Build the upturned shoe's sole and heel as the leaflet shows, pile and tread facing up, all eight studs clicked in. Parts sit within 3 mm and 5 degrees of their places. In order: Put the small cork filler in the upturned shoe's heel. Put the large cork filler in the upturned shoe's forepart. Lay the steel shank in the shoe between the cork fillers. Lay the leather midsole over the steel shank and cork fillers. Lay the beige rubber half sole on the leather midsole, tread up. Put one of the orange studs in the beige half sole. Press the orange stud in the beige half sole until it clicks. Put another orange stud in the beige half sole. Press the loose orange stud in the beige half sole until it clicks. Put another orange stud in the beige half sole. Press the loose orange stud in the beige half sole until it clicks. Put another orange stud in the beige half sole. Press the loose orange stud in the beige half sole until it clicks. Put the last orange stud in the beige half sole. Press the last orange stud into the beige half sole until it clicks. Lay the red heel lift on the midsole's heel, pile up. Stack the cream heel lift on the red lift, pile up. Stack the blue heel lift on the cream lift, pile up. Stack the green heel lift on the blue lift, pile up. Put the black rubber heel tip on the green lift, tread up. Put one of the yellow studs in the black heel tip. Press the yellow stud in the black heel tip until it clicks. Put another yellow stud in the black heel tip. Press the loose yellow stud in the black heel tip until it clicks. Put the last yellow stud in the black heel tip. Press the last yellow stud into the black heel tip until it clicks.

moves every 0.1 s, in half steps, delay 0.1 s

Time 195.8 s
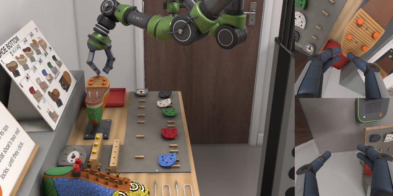C524 R528612702500600500497500400065t500459646i512540646m488540646e584600636 L453628612504600502413504451015t500516645i512484647m488484647e534575565

L504522499
L504524499t500502501
hold
L507512499t500504502
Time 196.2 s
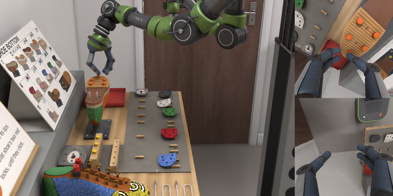C524 R528612702500600500497500400065t500459646i512540646m488540646e584600636 L453628612502600502413503450012t500514644i512484647m488484647e534574566

L507498499
L501490496t500505503
L492488491
L483490486t500504502
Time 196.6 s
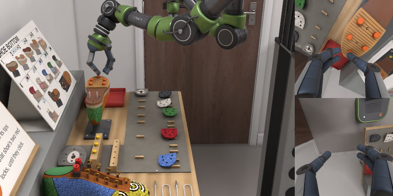C524 R528612702500600500497500400065t500459646i512540646m488540646e584600636 L453628612503600502413504451015t500517645i512484647m488484647e534575566

L478496483t500501501
L480506483t500499499
L489520488t500498499
L494524494t500498499
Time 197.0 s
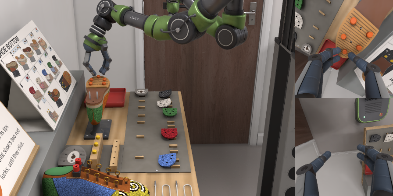C524 R528612702500600500497500400065t500459646i512541646m488540646e584600636 L450628610504600502413504451017t500518646i512484647m488484647e532573565

L500520497
hold
hold
hold
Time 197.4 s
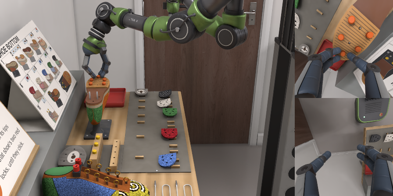C524 R528612702500600500497500400065t500459646i512540646m488540646e584600636 L449630610504600502413504451015t500516645i512484647m488484647e531573565

Lt500495500i500505500m500505500
hold
Li500505500m500505500
Lt500494500i500501500m500505500
Lt500494500m500505500
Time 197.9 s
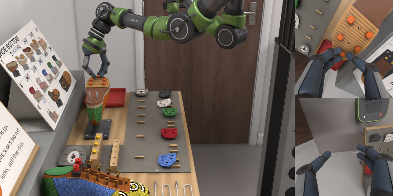C524 R528612702500600500497500400065t500459646i512540646m488540646e584600636 L449630609503600502413504451009t500514646i512487647m488489647e531573565

Lt500494500m500505500
Lt500494500m500505500
Lt500496498i500504499m500502499
Lt500496497i500505498m500502498
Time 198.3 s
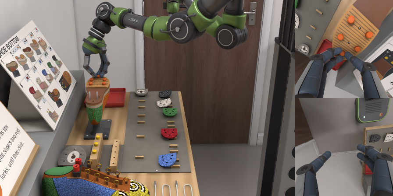C524 R528612702500600500497500400065t500459646i512540646m488540646e584600636 L449630609503600502413504451003t500510647i512487647m488492648e531573565

Lt500494497i500508498m500504498
L506502500i500507498
L506500500i500506499
L504498499
L504496499
hold
L504496499
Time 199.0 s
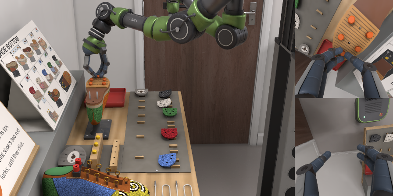C524 R528612702500600500497500400065t500459646i512540646m488540646e584600636 L449630610504600502413504451001t500510646i512489647m488494646e531573565

Lt500494498m500501500
hold
Li500504498
hold
R502500493500498500500t500498500i500502500m500502500 Lt500495499i500503499
R492506472500492500500 Lt500498500i500501500
R483514442500482500500 Lt500501500i500499500m500499500
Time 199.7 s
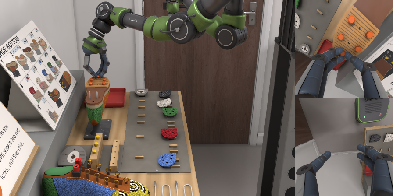C524 R528612702500600500498500400066t500458646i512541646m488541646e584600636 L449630610504600502413504451001t500510647i512490647m488495647e532573565

R472522410500472500500 Lt500502499i500498500m500497500
R464528388500464500500 L504492496t500503499i500496500m500496500
R457532375499460501500 L513472487500496500500t500504499i500495500m500494500
R454534369499458501500 L525452474500492500500t500506499i500495500m500492500
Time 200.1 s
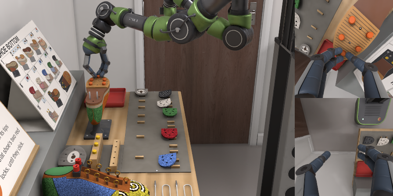C524 R523616689501600501513501401068t500457646i512542646m488542646e590600632 L449630610504600502413504451006t500513646i512487647m488492646e532573565

R456536368499458501500 L549456447500484500500t500504499i500498499m500493500
R457536366499456501500 L575474419500476500500t500501500
R461536365499456501500 L594490398500472500500
R464536362499456501500 L602498390499468501500
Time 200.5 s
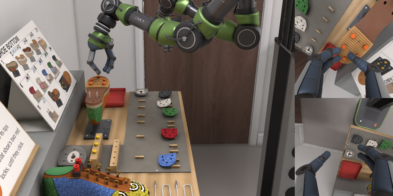C524 R515622668500600501536501407068t500457646i512542646m488542646e598599631 L457624602503600503418504443015t500517645i512484646m488485646e537579561

R468536361499456501500 L605502387497468500500
R473536362499456501500 L604504386497466500500
R480536361497456500500 L598502383499466499500
R487536360497456500500 L593500380499466499500
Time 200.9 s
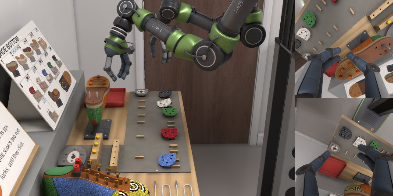C524 R510628646500600501557501418068t500457646i512542646m488542646e602599636 L473624584502600503429503430015t500517646i512484646m488485646e551591549

R494536358497456500500 L584496374499466499500
R500536359499456501500 L576494368499468499500
R507538360499456501500 L565492363497468500500
R512538360497458500500 L555490358497468500500
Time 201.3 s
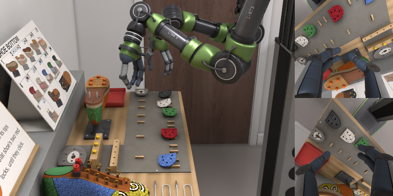C524 R509634624500600501575501434068t500457646i512542646m488542646e601599641 L486623565501600503443503418015t500517646i512484646m488484646e564597538

R515538360497458500500 L551488357497466500500
R518536360497458500500 L548486357497466500500
R518536360497456500500 L546486355497466500500
R521536360497456500500 L545486357496468499500
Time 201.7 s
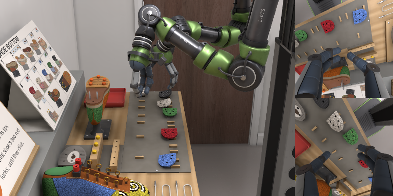C524 R511640602500600501588501453068t500457646i512542646m488542646e596599644 L494622542500600503459503409015t500517646i512484646m488484646e574600529

R521536360497456500500 L548486357496468499500
R521536360497458500500 L548486357497468500500
R519538362499458499500 L549486358497470500500
R519544365499458499500 L551486359497472500500
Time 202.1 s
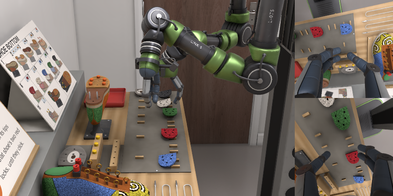C524 R515646580499600501597501475068t500457646i512542646m488542646e589600641 L501619519500600502475502403015t500517646i512484646m488484646e582600525

R518562383499462499500 L555486361497474500500
R514578405497468500500 L556486362497476500500
R510582441497478500500 L560486364497478500500
R505572470 L563484364497480500500
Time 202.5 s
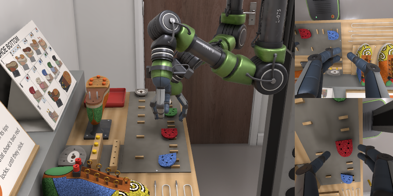C524 R517656562500600501600500495068t500457646i512542646m488542646e583600634 L509617497500600502490502401015t500517646i512484646m488484646e587600525

R502548490497494500500 L566484367497482500500
L569484367497484500500
L569486370497488500500
L569486375497490500500
